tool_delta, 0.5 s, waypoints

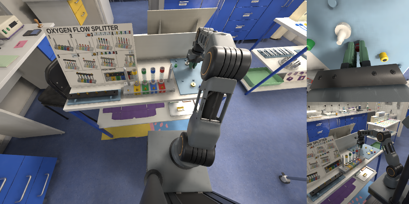R 262 464 569, 0 100 0, 99 0 11, 11. Base. Camera 495, 0 86 52, 100 0 0

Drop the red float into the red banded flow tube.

R485471430500500500497 B500500500
